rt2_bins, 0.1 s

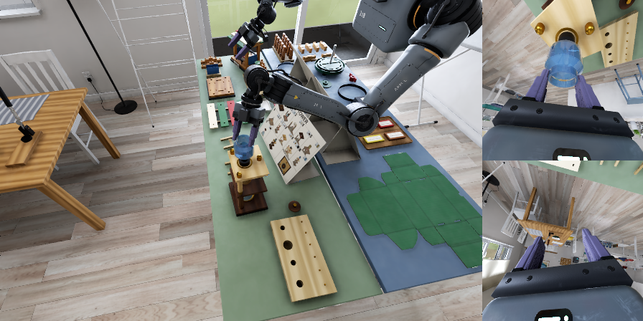R 567 -271 467, 71 -3 -71, -25 92 -29, 74. L 630 270 411, 28 33 -90, -76 65 0, 53. Base. Camera 718 808 974, -9 -62 -78, -98 18 -3

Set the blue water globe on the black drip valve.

0 128 128 128 128 128 128 55 128 128 126 128 128 128 140 128 128 128
